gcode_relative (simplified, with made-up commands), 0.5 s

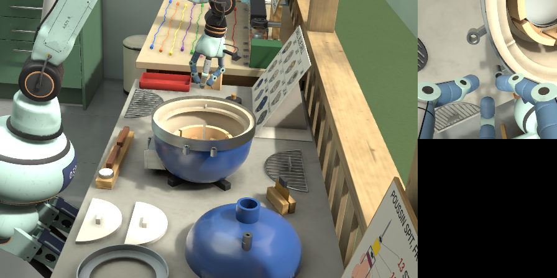R 427 69 218, -15 -1 -99, -87 -48 13, 23, tips 0 -19 146, 16 10 146, -17 10 146. Base. Camera 482 -1634 901, -1 89 -46, 100 5 6

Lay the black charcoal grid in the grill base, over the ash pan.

G91 G1 X39.3 Y96.1 Z-52.9 A1.0 B-4.0 C14.1 S23.0
